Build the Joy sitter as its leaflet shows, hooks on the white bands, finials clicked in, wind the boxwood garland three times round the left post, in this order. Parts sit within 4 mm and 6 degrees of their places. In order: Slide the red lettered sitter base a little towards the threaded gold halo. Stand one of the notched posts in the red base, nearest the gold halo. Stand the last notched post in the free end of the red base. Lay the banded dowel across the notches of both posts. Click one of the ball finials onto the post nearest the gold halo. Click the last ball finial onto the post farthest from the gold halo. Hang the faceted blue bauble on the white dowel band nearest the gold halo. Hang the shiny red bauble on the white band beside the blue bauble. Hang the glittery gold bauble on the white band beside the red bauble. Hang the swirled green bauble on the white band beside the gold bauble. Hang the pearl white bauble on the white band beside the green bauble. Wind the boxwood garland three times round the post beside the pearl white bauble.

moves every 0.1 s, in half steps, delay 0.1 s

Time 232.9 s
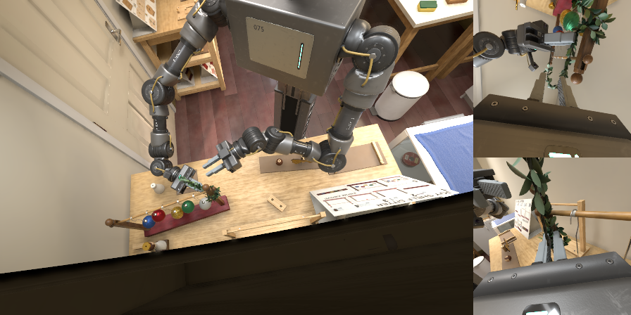C567 R439723300588509453453502412007e399676390 L442700313414527456545497411025e563714328

L427484474516484488500
L435496472512490492500
L445508473506494496500
L457514473502498498500
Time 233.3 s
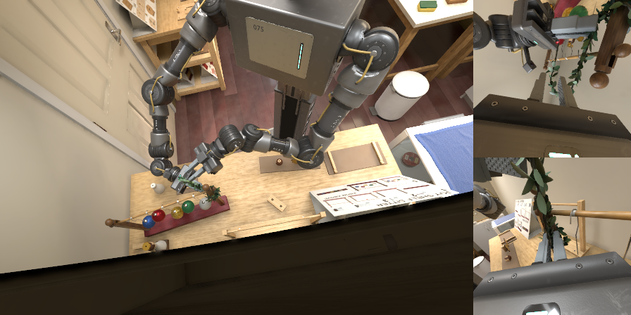C567 R439723300588509453453502412007e399676390 L427697308421538452553503415025e542709331

L465512477502500500500
L472506481506500502500
L482496490508500506500
L494490494510498508500
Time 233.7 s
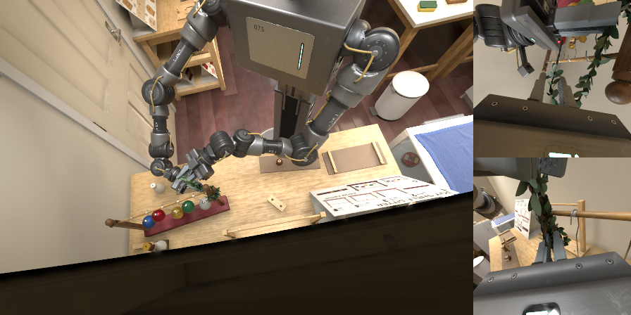C567 R439723300588509453453502412007e399676390 L420699303421539453554506416025e536707333

L502486496512498508500
L504484498510498506500
L502490498506500504500
hold
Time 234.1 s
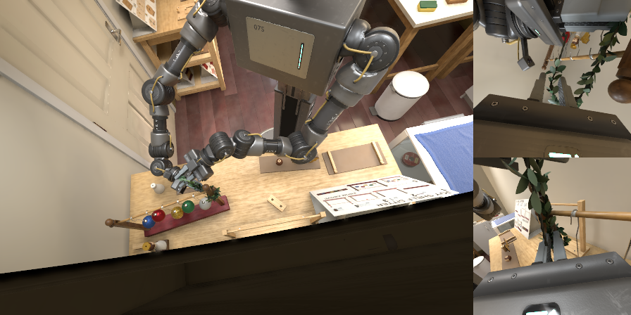C567 R439723300588509453453502412007e399676390 L420697302420538454554514417025e535707336

L500500500
hold
hold
hold
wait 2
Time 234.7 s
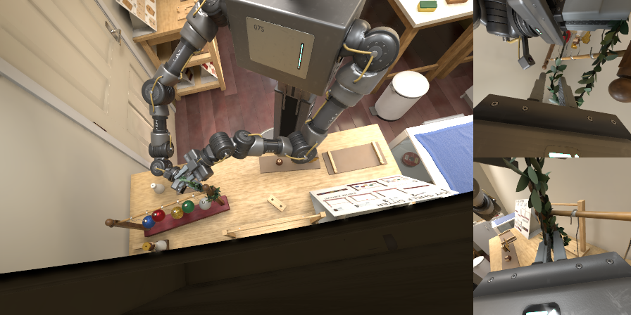C567 R439723300588509453453502412007e399676390 L420697302419538455554515417025e535707336

L500500500500500500496
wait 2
L500498500500500500496
hold
L500500500500500500496
